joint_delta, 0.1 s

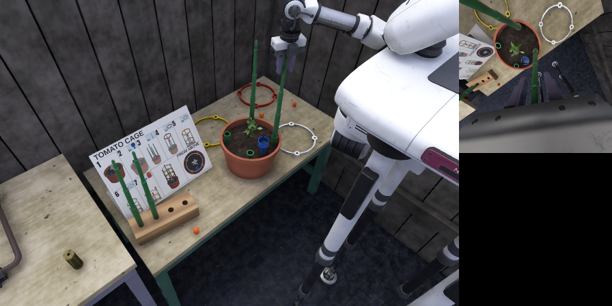R joints 79 107 -64 116 -63 104 68, 606 -107 522, 0 0 -100, -40 -92 0, 34. Torso joints 681. Base. Camera -2 678 1153, 51 -43 -74, -65 -76 0

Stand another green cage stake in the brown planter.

R497513514483515512496500 B500500500
